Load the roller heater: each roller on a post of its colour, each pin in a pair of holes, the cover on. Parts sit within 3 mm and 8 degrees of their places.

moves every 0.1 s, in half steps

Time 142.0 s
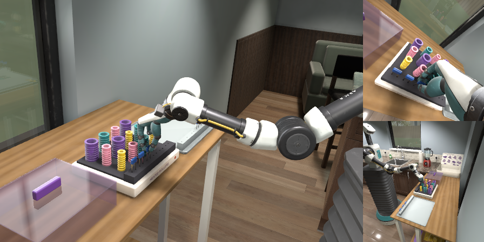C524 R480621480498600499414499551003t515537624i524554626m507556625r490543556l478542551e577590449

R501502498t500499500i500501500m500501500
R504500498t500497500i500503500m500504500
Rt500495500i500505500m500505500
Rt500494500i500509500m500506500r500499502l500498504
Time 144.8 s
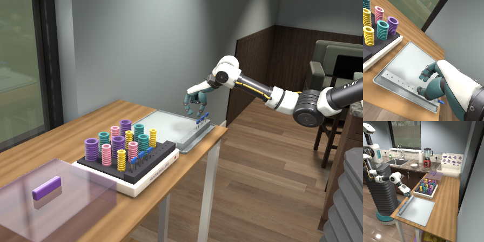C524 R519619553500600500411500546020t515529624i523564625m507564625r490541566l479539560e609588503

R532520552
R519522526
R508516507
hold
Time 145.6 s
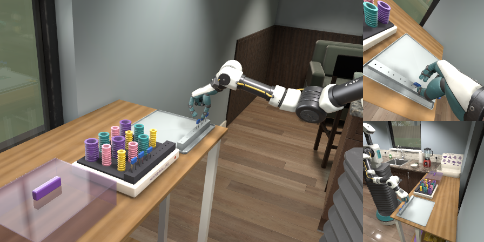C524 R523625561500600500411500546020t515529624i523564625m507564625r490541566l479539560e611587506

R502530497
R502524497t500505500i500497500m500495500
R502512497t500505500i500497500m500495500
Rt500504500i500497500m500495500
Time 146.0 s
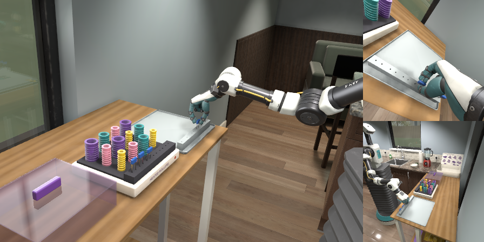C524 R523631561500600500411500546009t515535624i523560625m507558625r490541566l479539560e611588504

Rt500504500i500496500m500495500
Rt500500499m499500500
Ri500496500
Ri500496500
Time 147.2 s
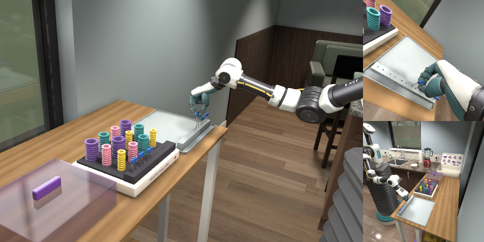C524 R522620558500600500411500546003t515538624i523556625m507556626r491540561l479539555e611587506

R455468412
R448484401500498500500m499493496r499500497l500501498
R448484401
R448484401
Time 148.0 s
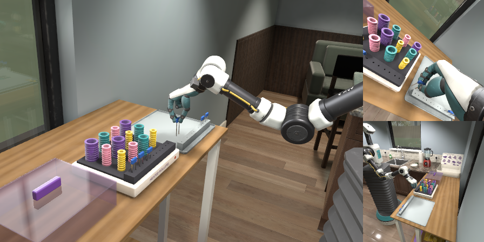C524 R500613519500600500410500544003t515538624i523556625m507556625r490541557l478541552e591594480

R450484402
R452484403500498500500
R451486404
R458490416
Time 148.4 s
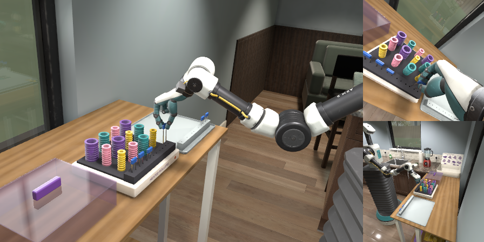C524 R490611499500600500410500543003t515538624i523556625m507556625r490543556l478542551e581592464

R466498433
R481508458
R493514481
R500510493
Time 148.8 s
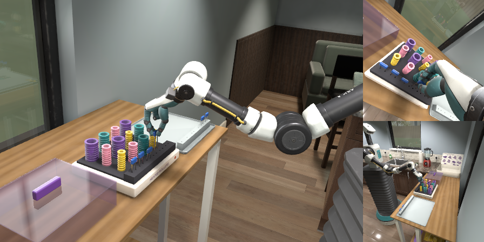C524 R484612489501600500410500543003t515538624i523556625m507556625r490543556l478542551e578590456

hold
R504498498
hold
hold
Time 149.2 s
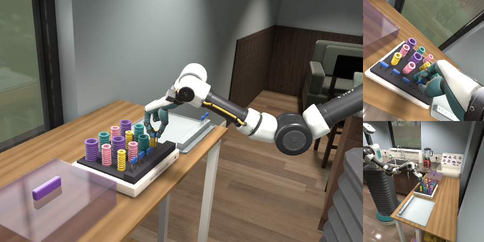C524 R484613489500600500410500543003t515538624i523556625m507556625r490543556l478542551e578590456

R501500498501498503500
R503504499500498504500
R505508499499500506500
R504508498499500506500
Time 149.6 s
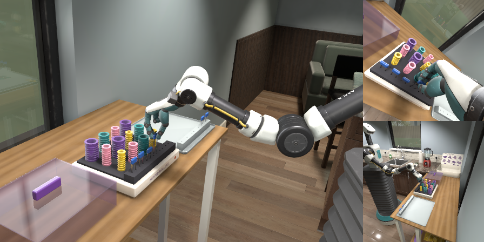C524 R485615489497600500410498543003t515538624i523556625m507556625r490543556l478542551e580592456

R503508495
R502506497
hold
R501500498
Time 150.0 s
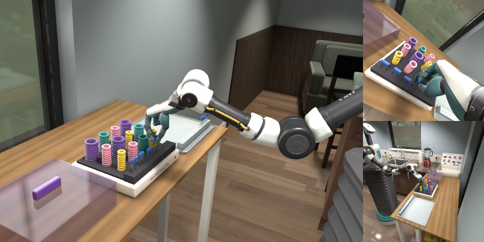C524 R485617489496600499410497543003t515538624i523556625m507556625r490543556l478542551e581593456

hold
hold
R502506497
R502516497
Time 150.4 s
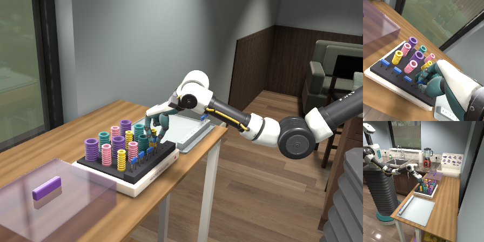C524 R485618489496600499410497543003t515538624i523556625m507556625r490543556l478542551e581593456

R502522497
R502518497t501509497i499495498m499494497
R504510498t500503499i500498499m500498499
Rt500499500i500501500m500501500
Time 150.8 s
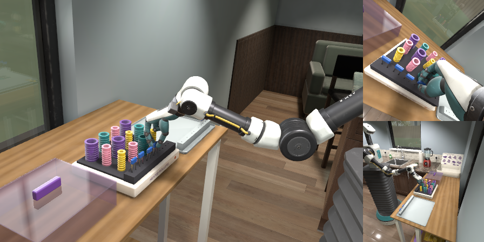C524 R485622489497600499410497543004t515536624i524556625m507556625r490543556l478542551e582595456

R501496498502500501500t500497500i500504500m500503500
R501496498t500496500i500505500m500505500
hold
hold
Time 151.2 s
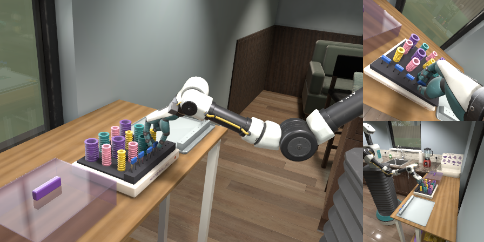C524 R485622489496600500410497543012t515533624i524561625m507559625r490543556l478542551e582595456

Rm500504501
hold
Rm501504501
R501490498m501505501
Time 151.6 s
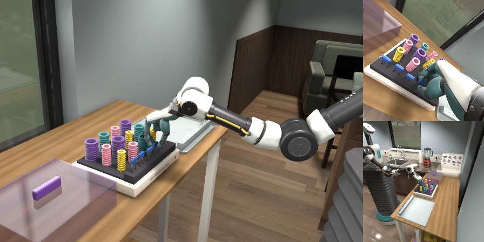C524 R485622489496600500410497543013t515532624i524562625m507559625r490543556l478542551e582595456

R501474498
R502448504
R511422513i500501500m500502500r500499501l500499501
R521422534t500497500i500503500m499502500r500497503
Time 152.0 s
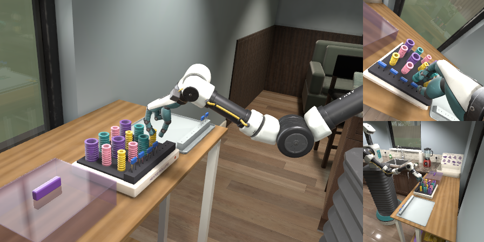C524 R485613490496600500410496543015t515532624i524562625m507564626r490542556l478541551e581593457

R539452563m499501500r500498506l501498505
R550486587499502497500r500499504l501499504
R554506596r500500503l501498504
R554512596r500500502l501499503
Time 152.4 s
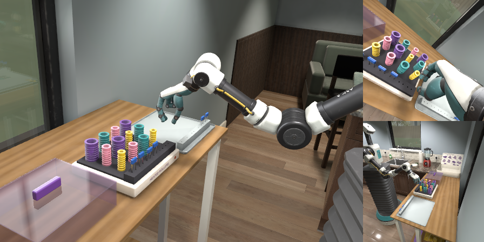C524 R496608510497600500410498543020t515530624i524565625m506565626r490540562l479539556e585593471

R553516593501500498500r500500502
R553514591501502498500r500500502l500500502
R553514593r500500502
R553516593r500500502l500500501
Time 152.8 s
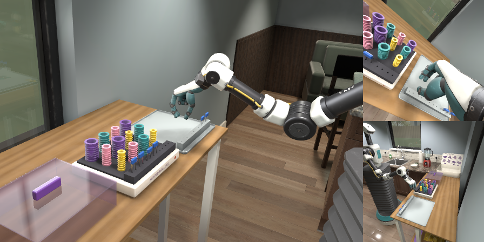C524 R506612530498600500410498544020t515530624i524565625m506565626r490540565l479539558e596593487

R554516596501502498500r500500502l500500501
R554514596
R553512593
R553514593
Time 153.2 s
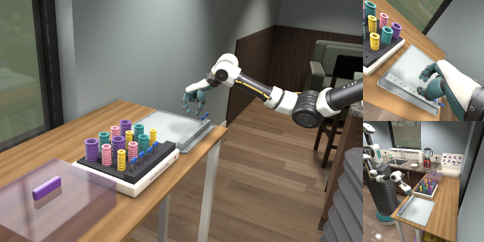C524 R517616550499600500411499545020t515530624i524565625m506565626r490540566l479539559e607589502

R553514593501502498500
R552516588
R543518575
R532520555
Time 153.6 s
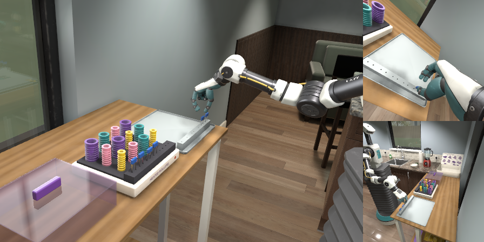C524 R527621568500600500411500545020t515530624i524565625m506565626r490540566l479539559e613583510

R518520528
R509516508
R504508498
R502500497
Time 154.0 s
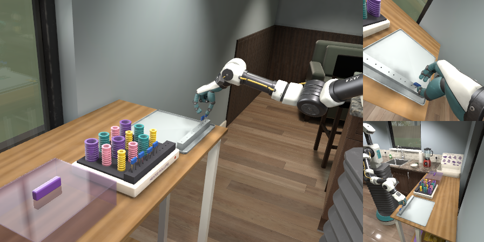C524 R529624571500600500411500545020t515530624i524565625m506565626r490540566l479539559e613582510

hold
hold
R502510497
R504526498t500504500i500495500m500494500
R504530498
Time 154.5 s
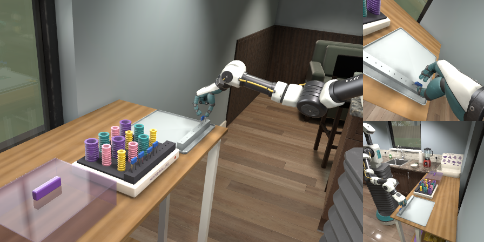C524 R529627571500600500411500545018t515530624i524564625m506564626r490540566l479539559e613583510

R501522498t500504500i500495500m500494499
R500512496t500503500i500495500m500494499
R502502497500500500500t500503500i500495500m500495500
Rt500503500i500495500m500496500
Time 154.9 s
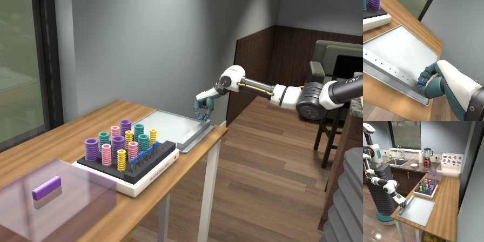C524 R529631571500600500411500545007t515535624i524557626m506556625r490540566l479539559e612584509

Rt500499500i500495500m500501500
R502496497t500502499i499498499m500498499
Rt500508498i499496498m499495498r500500498l500501499
Rt501514496i498494497m499493497r500500497l501500497
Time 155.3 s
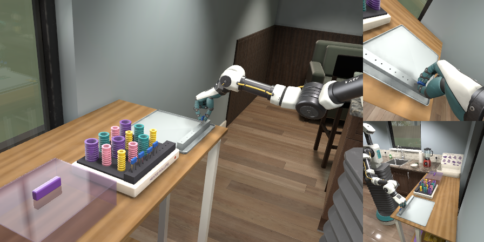C524 R528631571500600500411500545005t515535624i524555625m506555625r490540566l478539559e612584509

Rt501514495l501501497
Rt501514495i498493497m500493497r500500497
Rr500500497l501501498
R502486497r500500497l500500498
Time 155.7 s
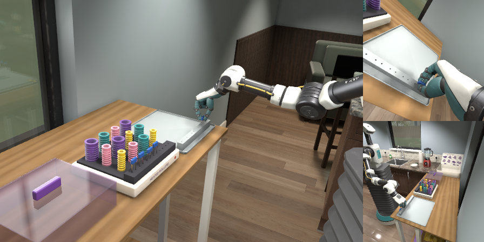C524 R529631571500600500411500545003t515537624i523555625m507555625r490540562l479540556e612584509

R502470497r500500497l500500498
R499448490
R490428475i499493498r500501497l500501498
R476432450
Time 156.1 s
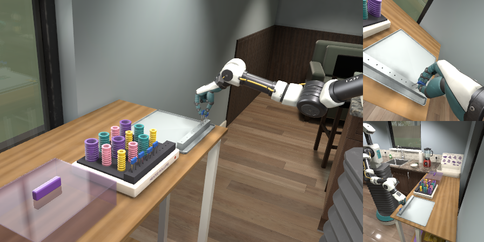C524 R528622569500600500411500545003t515536624i523555625m507555625r490540559l479540553e613583510

R461454422
R452478403r499501499l500501498
R448486401
R447486402500498500500
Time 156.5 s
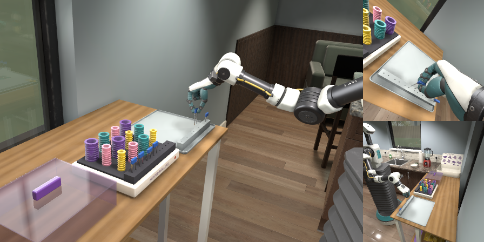C524 R518616551500600500411500546003t515536624i524555626m507555625r490541557l478541551e608588503

R448486401r500501499
R448486401
R450486402500498500500
R448484401
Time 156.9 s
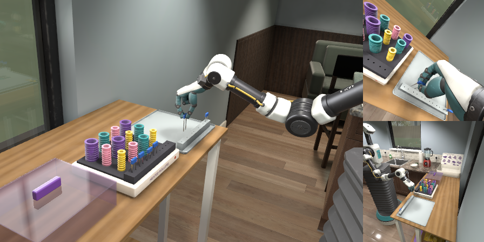C524 R508614534500600500411500545003t515536624i524555626m507555625r490542556l478542551e598593490

R450484402
R450486402498498499500
R450486402
R451486407500498500500
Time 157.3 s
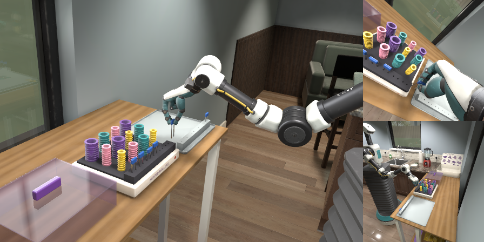C524 R496611511500600500410500543003t515536624i524555626m507555625r490542556l478542551e586593473

R460490419
R473498441
R486510466
R497514486
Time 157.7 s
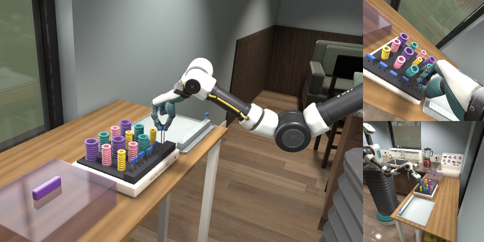C524 R489612498500600500410500543003t515536624i524555626m507555625r490542556l478542551e581592463

hold
hold
hold
hold
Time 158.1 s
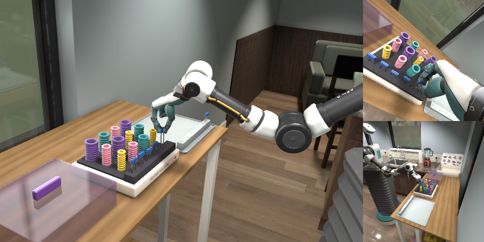C524 R489613498500600500410500543003t515536624i524555626m507555625r490542556l478542551e582592463

R502498497501502503500
R502502497501504505500
R502506497503504507500
R501508498
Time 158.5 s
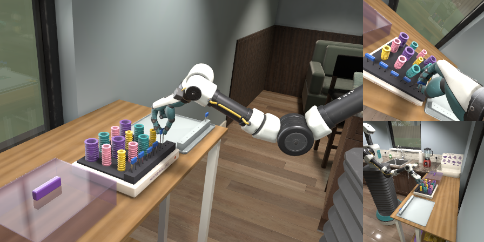C524 R489614498497600501411497545003t515536624i524555626m507555625r490542556l478542551e583594462

R502510497501502503500
R502510497
hold
hold
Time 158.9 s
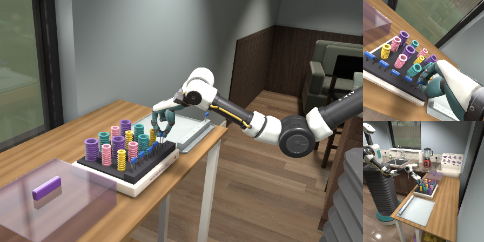C524 R489617498496600501411496546003t515536624i524555626m507555625r490542556l478542551e584595462

R501496498t502513496m499492496r500501500
hold
R501498498
R502506497
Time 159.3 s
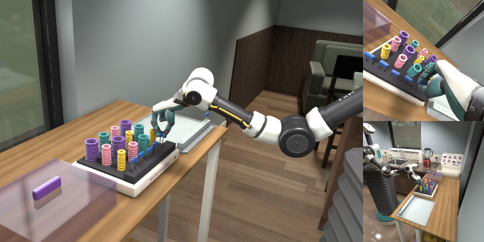C524 R489617498496600501411496546003t516536624i524555626m506554625r490543556l478542551e584595462

R504516498
R504520498
R501516498t501510497i499495498m499495498
R501510498t500503499i500498499m500498499
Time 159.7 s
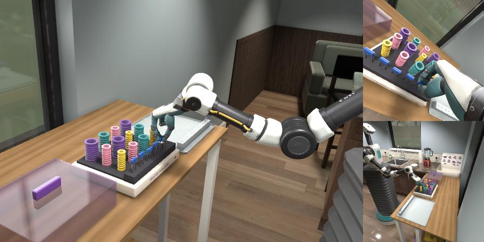C524 R489621498496600501411496546003t516536624i524555626m506555625r490543556l478542551e585596462

Rt500499500i500501500m500501500
Rt500497500i500503500m500503500
Rt500495500i500505500m500505500
Rt500495500i500507500m500507500r500498503l500499503
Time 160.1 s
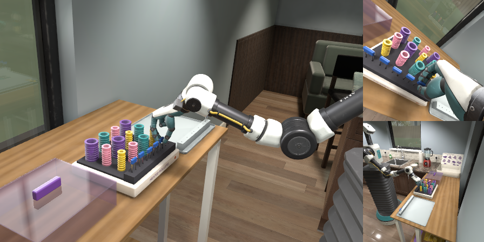C524 R489622498496600501411496546012t515532624i524559625m506559625r490543556l478541551e585596462

Rt500498500i500505500m500505500r500497504
Rr500498506l501498506
Rl500499503
hold
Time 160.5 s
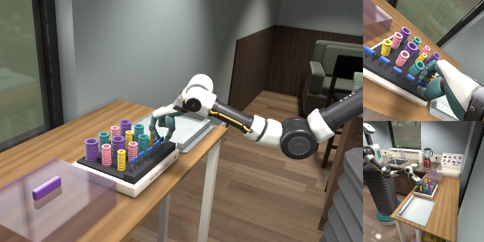C524 R489622498496600501411496546017t515531624i524563625m506563625r490540562l478539556e585596462

R502486497r500500502l500500502
R502470497r500500502
R506444506r500500502
R512420519t500499500i500501500m500502500r500500502l501500502
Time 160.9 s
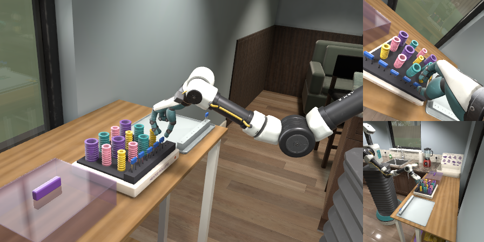C524 R489614499496600501411496546017t515531624i524563625m506563625r490540565l478539558e584595462

R527428544t500498500i500502500
R542458573501500498500
R554494592
R556508597
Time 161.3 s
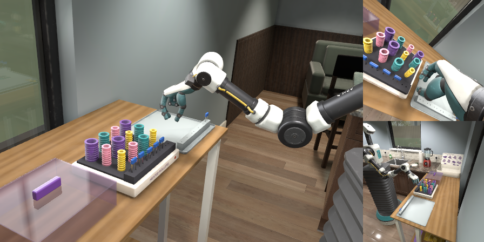C524 R498608515497600501411497546020t515529624i524564625m506564625r490540566l479539559e587594474

R554514596498500499500
R554514596
R553514593
R555514594501500498500
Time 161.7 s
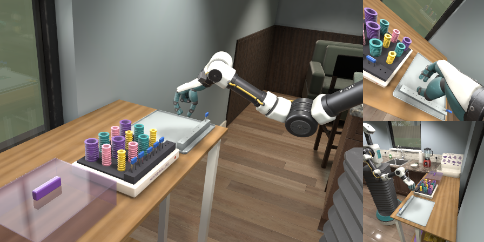C524 R509612535498600501411498546020t515529624i524565625m506564625r490540566l479539559e599592491

R555514594
R556514597
R554514596
R555514594500500500500
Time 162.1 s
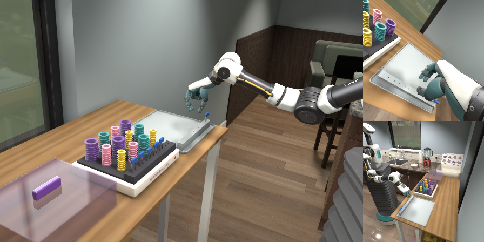C524 R520616556498600501411498545020t515529624i524565625m506564625r490540566l479539559e609587505

R553514593499500497500
R555514594
R549514586
R545518576
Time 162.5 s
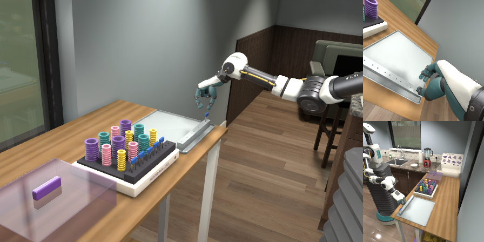C524 R531620575500600500411500545021t515529624i524565625m506564625r490540566l479539559e613580512

R532520552
R517520522
R505514503
hold
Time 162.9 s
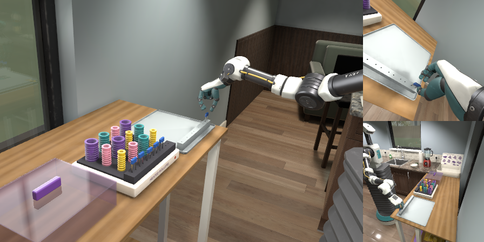C524 R534624581500600500411500545021t515529624i524565625m506564625r490540566l479539559e612577513

hold
hold
hold
R504512498
R504526498t500505500i500495500m500495500
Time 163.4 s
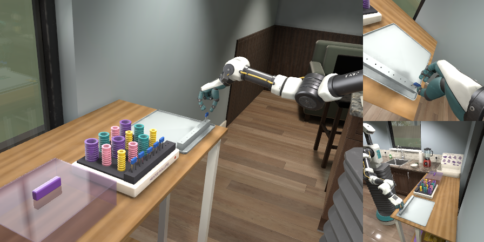C524 R534625581500600500411500545021t515529624i524565625m506564625r490540566l479539559e612578513

R502530497
R502522497t500505500i500494500m500495500
R502512497t500504500i500494500m500494500
Rt500504500i500494500m500495500
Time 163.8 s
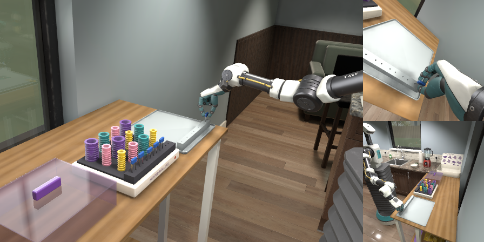C524 R534631581500600500411500545008t515534624i524558626m506558626r490540566l479539559e610578511

Rt500504500i500494500m500494500
Rt500501499i499498499m500499499
Rt500506498i499497498m500497498r500500499l500500499
Rt501512496i498495498m500495497r500500497l500500497
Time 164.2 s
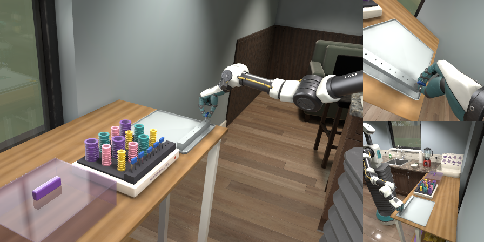C524 R534631581500600500411500545005t515535624i524555626m506555625r490540566l479539559e610578511

Rt501515495i498493498m499494497
Rr500500497l501500497
Ri499492497m499493497r500500497l501501498
Rl501501498
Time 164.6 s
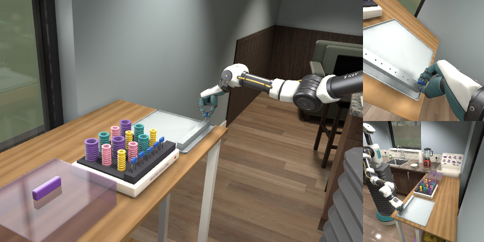C524 R534631581500600500411500545003t515537624i523555626m506555625r490540562l479540555e610579511

R505494496r500500497l500500498
hold
Rr500501497l500500498
hold
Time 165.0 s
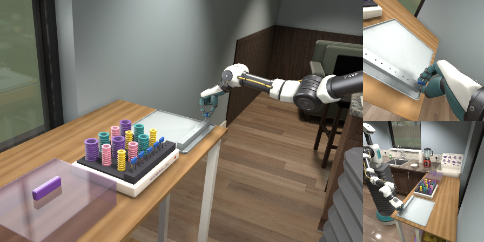C524 R534631581500600500411500546003t515536624i524554626m506555625r490541558l479540553e610579511

hold
R503476495r499501498l500501499
R502458492
R495434481
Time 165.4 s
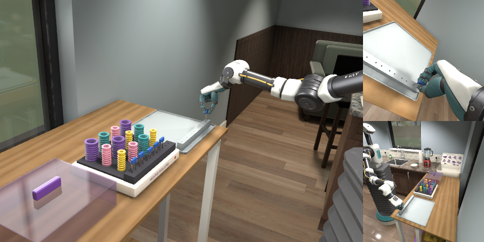C524 R534626581500600500411500546003t515536624i524554626m506555625r490542556l478541552e612578512

R485426463
R468442434t502514495r500502499l500501499
R456470410
R449484399498498499500
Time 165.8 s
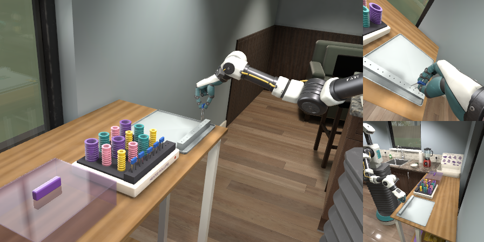C524 R526616566500600501411499545003t515536624i524554626m506555625r490543556l478542551e614581511

R446486400
R446486400
R448486401
R449484399500498500500
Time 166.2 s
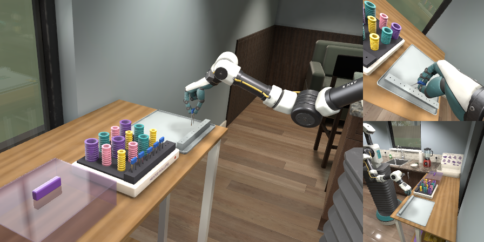C524 R515614546500600500411500545003t515536624i524554626m506555625r490543556l478542551e606588501

R448484401
R448486401
R448486401500498500500
R448486401
